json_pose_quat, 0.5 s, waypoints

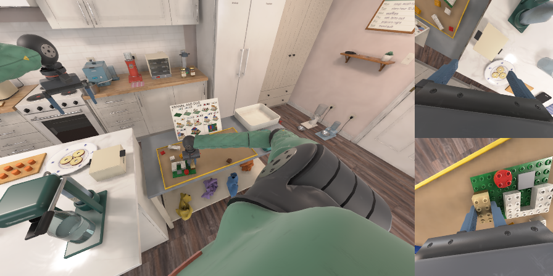R 614 -398 49, 0 0 -100, 52 86 0, 31. L 900 -37 532, 0 0 -100, 0 100 0, 110. Camera 124 -62 847, 52 -51 -69, -70 -71 0
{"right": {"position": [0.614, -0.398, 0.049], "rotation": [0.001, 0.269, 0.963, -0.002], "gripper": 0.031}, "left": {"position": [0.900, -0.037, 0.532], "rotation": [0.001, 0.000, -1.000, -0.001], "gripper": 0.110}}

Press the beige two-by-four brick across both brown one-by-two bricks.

{"right": {"position": [0.614, -0.399, 0.048], "rotation": [0.000, 0.268, 0.963, -0.002], "gripper": 0.046}, "left": {"position": [0.900, -0.036, 0.533]}}
